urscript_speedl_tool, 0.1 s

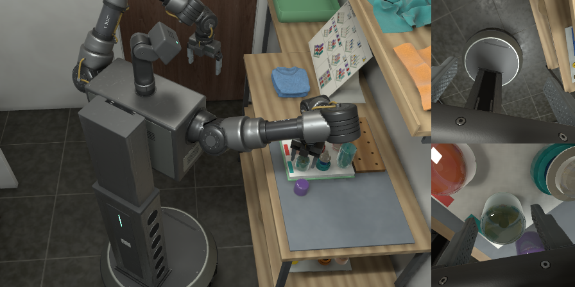R 361 1391 1094, 0 100 0, 90 0 -43, 68. L -16 1172 1376, 0 100 0, 85 0 -52, 110. Base. Camera 1458, 2 76 64, 100 -2 0

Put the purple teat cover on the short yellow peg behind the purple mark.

speedl(in_tool([-0.006, 0.005, -0.113, 0.00, 0.00, 0.00]), a=5) # right
rq_move(96) # right
speedl(in_tool([0.000, 0.000, 0.000, 0.00, 0.00, 0.00]), a=5) # left
rq_move(0) # left
set_base([0.000, 0.000, 0.00])
